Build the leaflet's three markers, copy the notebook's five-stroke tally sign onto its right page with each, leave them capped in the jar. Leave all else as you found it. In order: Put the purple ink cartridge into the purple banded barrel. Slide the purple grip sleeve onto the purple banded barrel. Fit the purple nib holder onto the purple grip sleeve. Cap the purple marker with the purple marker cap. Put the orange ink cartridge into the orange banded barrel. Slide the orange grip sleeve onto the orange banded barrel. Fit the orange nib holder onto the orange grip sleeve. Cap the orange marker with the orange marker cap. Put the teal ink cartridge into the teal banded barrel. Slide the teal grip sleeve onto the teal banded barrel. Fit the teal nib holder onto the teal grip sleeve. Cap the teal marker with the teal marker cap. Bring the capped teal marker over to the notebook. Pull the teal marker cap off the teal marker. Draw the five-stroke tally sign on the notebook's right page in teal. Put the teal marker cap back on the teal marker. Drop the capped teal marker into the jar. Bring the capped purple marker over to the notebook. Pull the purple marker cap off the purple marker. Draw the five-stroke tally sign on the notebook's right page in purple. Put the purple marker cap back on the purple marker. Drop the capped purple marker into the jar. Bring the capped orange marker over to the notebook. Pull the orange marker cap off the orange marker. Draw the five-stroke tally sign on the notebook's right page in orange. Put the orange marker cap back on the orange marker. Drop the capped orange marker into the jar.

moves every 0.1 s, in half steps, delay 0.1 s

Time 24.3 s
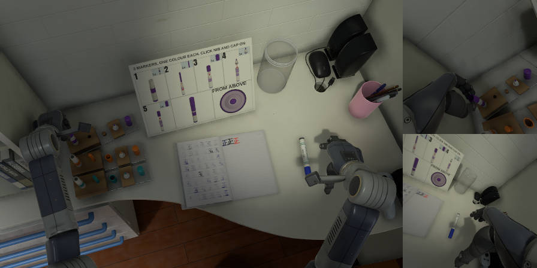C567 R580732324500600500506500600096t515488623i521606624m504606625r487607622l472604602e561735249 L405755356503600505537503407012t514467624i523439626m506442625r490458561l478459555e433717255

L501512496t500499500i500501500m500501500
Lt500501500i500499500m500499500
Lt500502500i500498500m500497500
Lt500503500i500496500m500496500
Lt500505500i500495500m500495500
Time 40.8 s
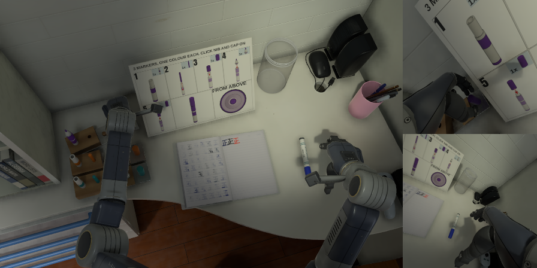C567 R580732324500600500506500600096t515488623i521606624m504606625r487607622l472604602e561735249 L443773376500600500537500407030t515476624i523430625m506431625r490460566l478461560e447720273

Lt500495500i500505500m500505500
Lt500496500i500505500m500505500
Lt500496500i500505500m500505500
Lt500496500i500505500m500505500
Lt500501500i500501500m500505500
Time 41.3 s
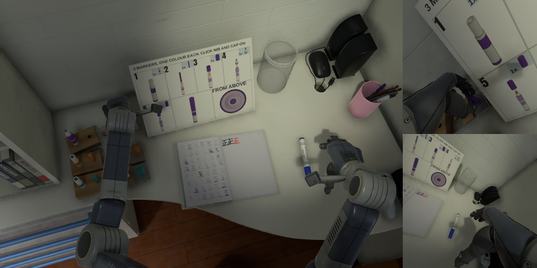C567 R580732324500600500506500600096t515488623i521606624m504606625r487607622l472604602e561735249 L443773376500600500537500407015t515468625i524438625m506439625r490460566l478461560e447720273

Lt500499500i500501500m501500500
Lt501493498i500503499m500501499r500500499l501500499
Lr500500497l501500497
Lm500502499
Li499504499m500503499r500500497l500500497
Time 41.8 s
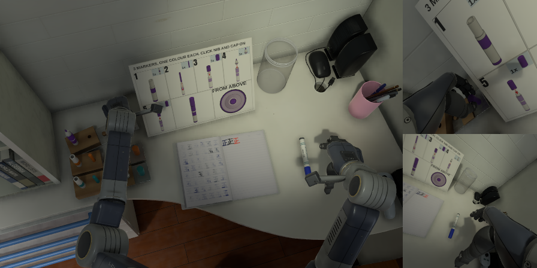C567 R580732324500600500506500600096t515488623i521606624m504606625r487607622l472604602e561735249 L443773376500600500537500407013t515468624i524439626m506440625r490460565l479461559e447720273

Lr500500497l500499498
Ll500499498
L503496499r500499498
L503482499t500494499r500499498l500499499
L499464497l500499499
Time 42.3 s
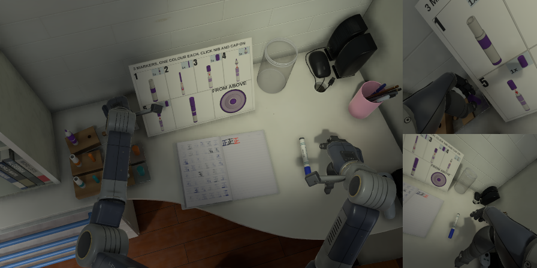C567 R580732324500600500506500600096t515488623i521606624m504606625r487607622l472604602e561735249 L444773376500600500537500407012t515467624i524439626m506441625r490459561l479460555e446720273

L487440489t500493498e477482499
L476422484r500499499
L468410481i499504499l500500499
L465406480t501492498i499505499m500503499r500499499
L457410477i499505498r500500499
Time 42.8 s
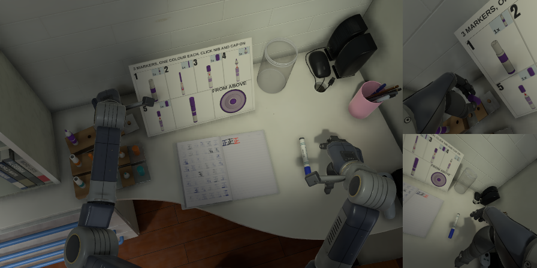C567 R580732324500600500506500600096t515488623i521606624m504606625r487607622l472604602e561736249 L438754373500600501537500407012t515467624i524439626m506441625r490458559l478459553e439715271

L450420473r500500499l501500499e467466491
L434444465
L419472458
L412490454
L414496454
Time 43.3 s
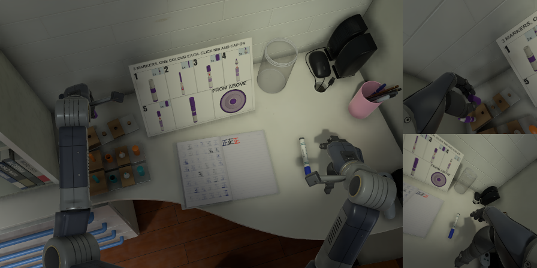C567 R580732324500600500506500600096t515488623i521606624m504606625r487607622l472604602e561735249 L422739366500600500537500407012t515467624i524440625m506441625r490458558l479459552e433710266

L432498465
L453498476499498502500
L473498485e491492491
L487496489
hold
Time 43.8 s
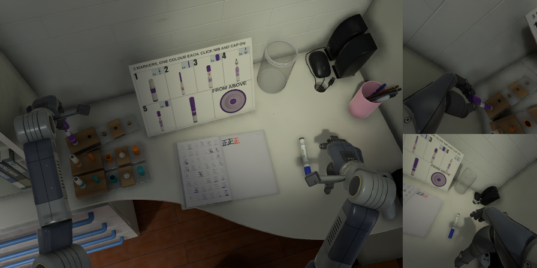C567 R580732324500600500506500600096t515488623i521606624m504606625r487607622l472604602e561736249 L405739358500600500537500407012t515467624i524440625m506441625r490458558l479459552e430709260

L501498498
hold
L503498499
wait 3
L503496497
hold
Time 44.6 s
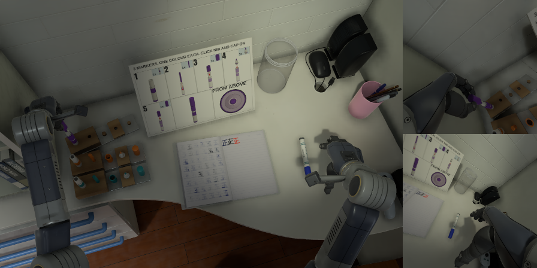C567 R580732324500600500506500600096t515488623i521606624m504606625r487607622l472604602e561736249 L405739357500600500538500407012t515467624i524440625m506441625r490458558l479459552e429709259

hold
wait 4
L502504494504500501500
L503512491505500504500
L504520493
L503524497
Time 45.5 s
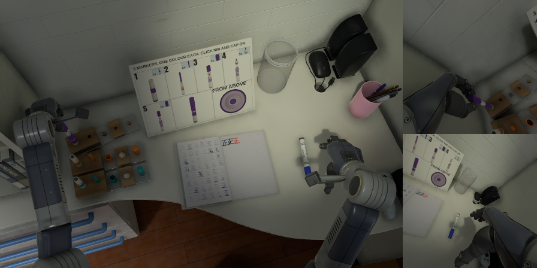C567 R580732324500600500506500600096t515488623i521606624m504606625r487607622l472604602e561736249 L405740357498600502537502407012t515467624i524440625m506441625r490458558l479459552e430711257

L503526499
L503524499
L501518498
L501512496
hold
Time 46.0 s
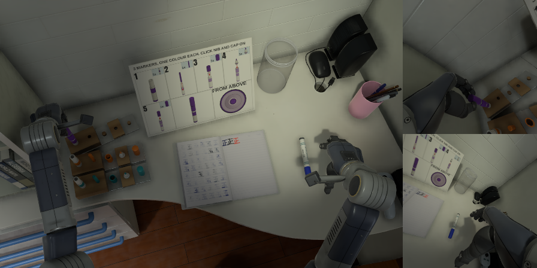C567 R580732324500600500506500600096t515488623i521606624m504606625r487607622l472604602e561736249 L405747357498600502537502407012t515467624i524440625m506441625r490458558l479459552e432714257

L501500498t502492498m500504498r499499499
L501498498
hold
hold
L503502499t501490497i499506498
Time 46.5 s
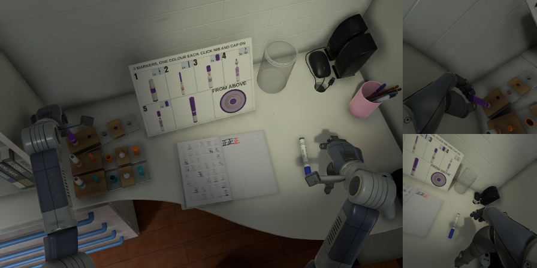C567 R580732324500600500506500600096t515488623i521606624m504606625r487607622l472604602e561736249 L405748356498600502537502407012t516467625i524439625m506441625r490457557l479459552e432714257

L503506499t502482494i498509497m499507497
L501510496t503474490i498513496m499511495
L501512496r500500499l500499499
Li497514495
hold
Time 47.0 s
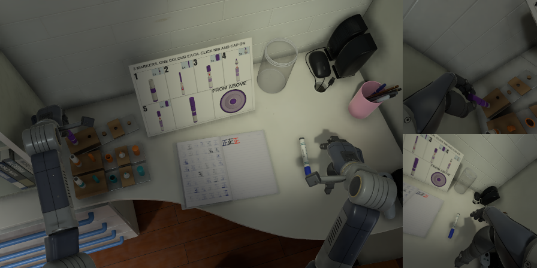C567 R581732324500600500506500600096t515488623i521606624m504606625r487607622l472604602e561736249 L405749356498600503537503407009t516465624i525439626m506442624r490457557l479459552e432715256

Lt502477491i497515494
hold
hold
L501512496
L501514496
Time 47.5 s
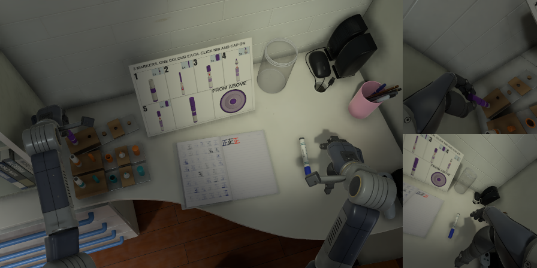C567 R581732324500600500506500600096t515488623i521606624m504606625r487607622l472604602e561736249 L405749357498600503537503407009t516465624i525440625m505443624r490457557l478458551e432715256

hold
hold
L503502497t502481493i497511496m500508496r500499499
L503496497t501487496i497508498m500505498
L501494498t500495499i499503499m500502499r500500499
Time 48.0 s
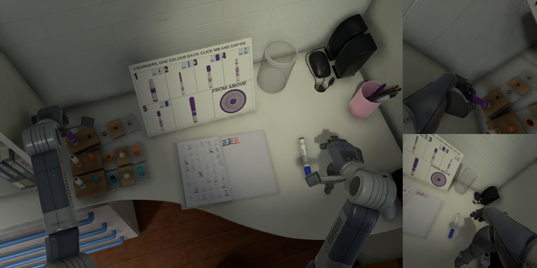C567 R580732324500600500506500600096t515488623i521606624m504606625r487607622l472604602e561736249 L405749356498600502538503407009t515465624i525440625m506443624r490457556l478458551e432715257

Lt500501500i501500500m500499500r500501500
L503496497t500502500i501499500m500498500
Lt500503500i500497500m500497500
Lt500503500i500496500m500496500
Lt500508500i499491500m500490500r500501502l501502502
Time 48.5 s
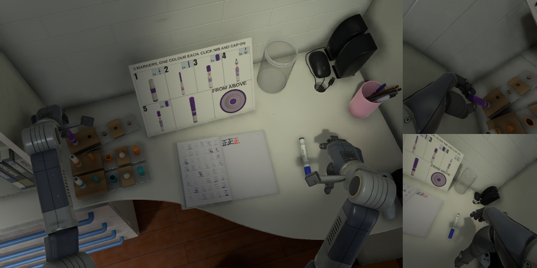C567 R580732324500600500506500600096t515488623i521606624m504606625r487607622l472604602e561736249 L405748356498600502538502407015t515469624i525437626m506439625r490458556l478458551e432715257

Li499493500r500502506l500501503
Lr500501505l501502506
Li499499500m501498501
Lt500501500r500500502l500500503
Lr500500502l500500502
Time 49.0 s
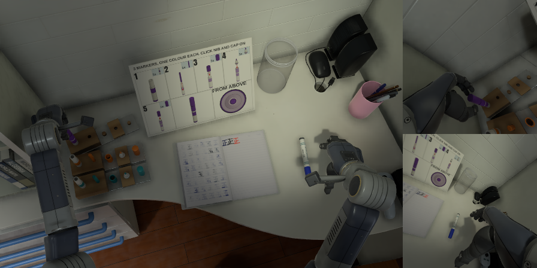C567 R580732324500600500506500600096t515488623i521606624m504606625r487607622l472604602e561736249 L405748356498600502538502407031t515476624i524429626m506430626r490459562l479461557e432715257

Lr500500502l500500502
Lr500500502
Lr500500502
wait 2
L501482498
L504466495t500496500i500505500m500505500
L522450480500504500500t500495500i500506500m500506500e487488487
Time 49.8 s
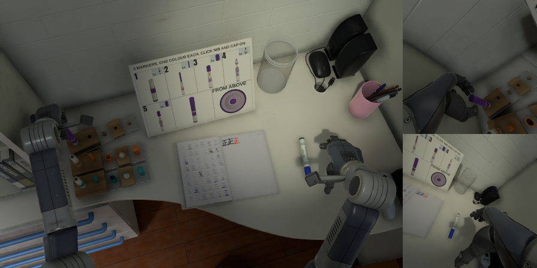C567 R580732324500600500506500600096t515488623i521606624m504606625r487607622l472604602e561736249 L405746356498600502537503407031t515476624i524430626m507430626r490459565l479461559e432714257

L540448463499506497500t500495500i500506500m500506500
L554474451499508497500t500499500i500502500m500502500
L558516448499508497500t500495499i499504499m500503499
L547556459499508497500t500498500i500502500m500501500
L532578475496506499500t500497499i500503499m500503499
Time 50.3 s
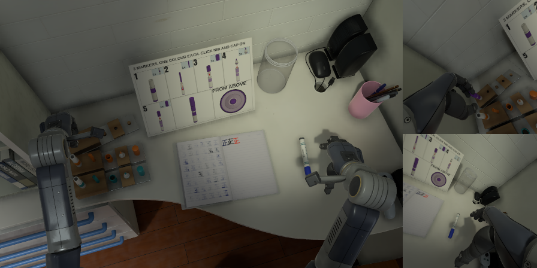C567 R581732324500600500506500600096t515488623i521606624m504606625r487607622l472604602e561736249 L416742346499600502532502405018t515470624i523437625m506437625r490459565l479461559e432718249

L520572484496506499500t501494498i500503499m500504498r500500498l500500498e522528478
L512550489t500500501i500499500m500499500r500500501l500501500
L507526492t500502501m500498501
L506514494500502500500
hold
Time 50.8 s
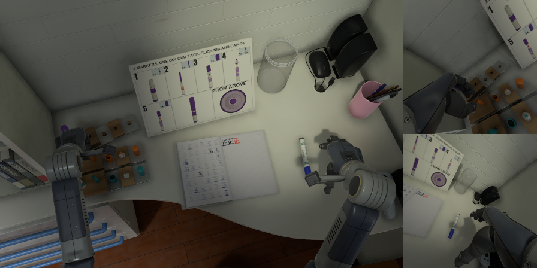C567 R580732324500600500506500600096t515488623i521606624m504606625r487607622l472604602e561735249 L420757343500600500529500404016t515469624i524438625m507438625r490459566l478461559e438725243

hold
hold
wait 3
L503510497
L503522497
L503528497
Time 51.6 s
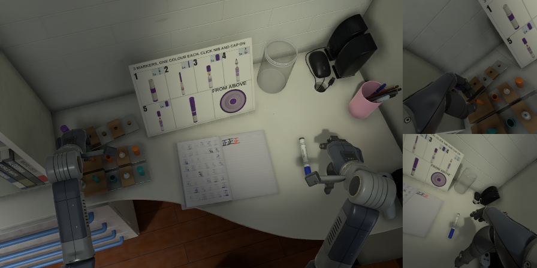C567 R580732324500600500506500600096t515488623i521606624m504606625r487607622l472604602e561736249 L421759343500600500528500404017t515469624i524437625m507437626r490459566l478462559e439727243

L501524498502498501500
L501514498
L503502499500500500500
hold
Lt500495500i500504500m500505500
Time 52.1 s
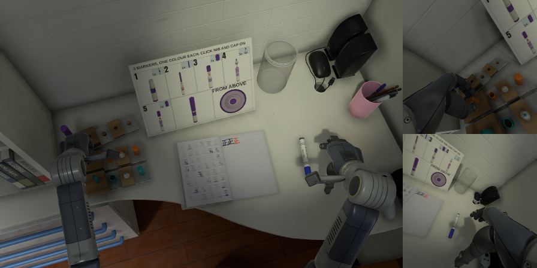C567 R580732324500600500506500600096t515488623i521606624m504606625r487607622l472604602e561735249 L421763343500600500529500404017t515469624i524437625m507437626r490459566l478462559e441728242

Li500505500
Lt500495500i500505500m500506500
Lt500495500i500505500m500506500
Lt500496500i500505500m500506500
Lt500496500i500505500m500506500
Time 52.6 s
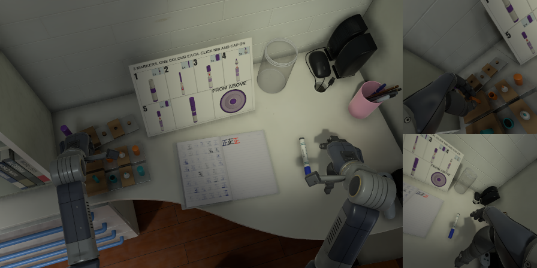C567 R580732324500600500506500600096t515488623i521606624m504606625r487607622l472604602e561735249 L421763343500600500529500404005t515464624i524443625m507444626r490459566l478462559e441728242

Lt500498499i500501499m500502499
Lt500496499i499501499r500500498l501499499
Ll501499498
Lr500500497
Lt500497499
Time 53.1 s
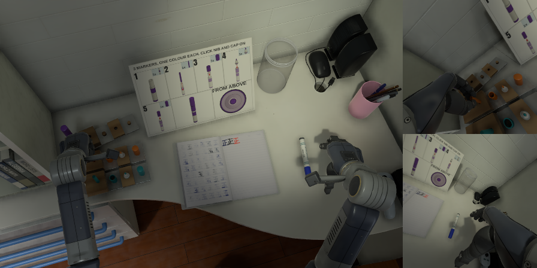C567 R580732324500600500506500600096t515488623i521606624m504606625r487607622l472604602e561735249 L421763343500600500529500404002t515462625i524444625m507447626r490459565l479461558e441728242

hold
hold
L501480498
L501460498
L503450497
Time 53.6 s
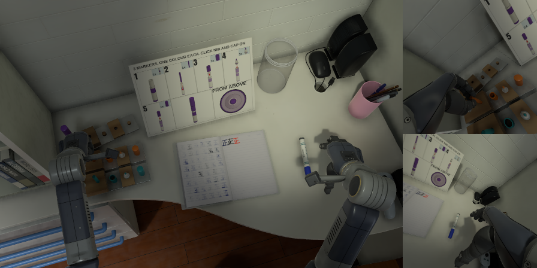C567 R580732324500600500506500600096t515488623i521606624m504606625r487607622l472604602e561736249 L420760343500600500529500404002t515462625i524444626m507446626r490459563l479461557e440728242

L501450496
L495438496e474472508
L487426496e467464510
L475424492e467464510
L468434489e472466508
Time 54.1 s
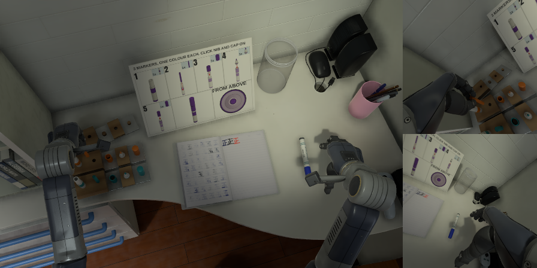C567 R580732324500600500506500600096t515488623i521606624m504606625r487607622l472604602e561735249 L418744342500600500529500404002t515462625i524444626m507446626r490459563l479461557e435722244

L464458488e480476502
L466484489e490486499
L478498490e495494496
L487500494
hold
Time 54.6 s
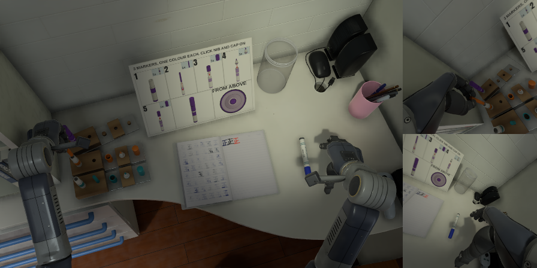C567 R580732324500600500506500600096t515488623i521606624m504606625r487607622l472604602e561735249 L410737340500600500529500404002t515462625i524444626m507446626r490459563l479461557e430716244

hold
hold
L503498499
hold
hold
L502502494503500499500
L503504492504500499500
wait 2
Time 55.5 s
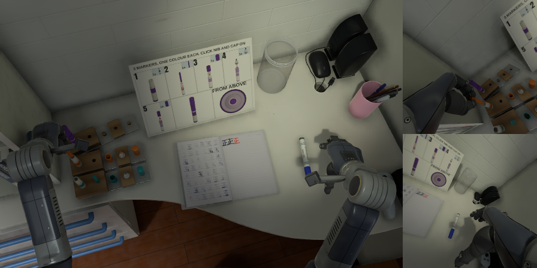C567 R580732324500600500506500600096t515488623i521606624m504606625r487607622l472604602e561735249 L410738339501600502529501404002t515462625i524444626m507446626r490459563l479461557e431717243

L503500499
hold
hold
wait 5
L501502496
L501508496
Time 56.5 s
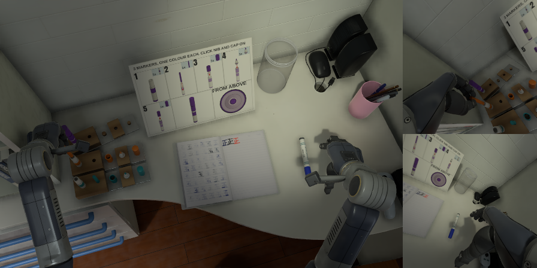C567 R580732324500600500506500600096t515488623i521606624m504606625r487607622l472604602e561735249 L410738339501600502529502404002t515462625i524444626m507446626r490459563l479461557e431718243

L503512497
L503508499
hold
hold
hold
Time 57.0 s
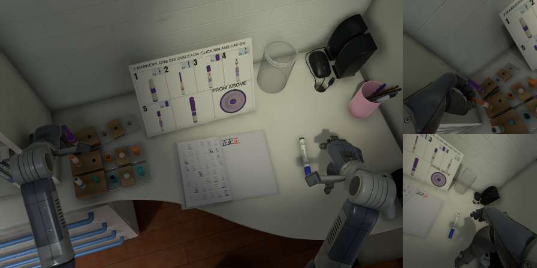C567 R580732324500600500506500600096t515488623i521606624m504606625r487607622l472604602e561735249 L410741339501600502529502404002t515462625i524444626m507446626r490459563l479461557e432719242

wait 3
L501512496
L501526496
L503538497
L503544499
L503546499
